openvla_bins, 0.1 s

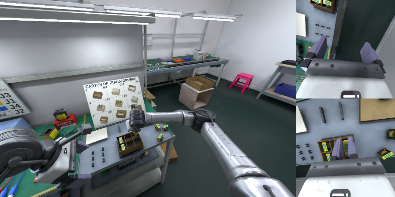R -89 179 619, -21 47 86, 91 -23 35, 15. L -217 212 325, 33 62 71, 49 53 -69, 94. Base. Camera 610, 0 -83 -55

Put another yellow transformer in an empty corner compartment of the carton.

128 132 131 128 128 128 37 128 128 128 128 128 128 255 128 128 128
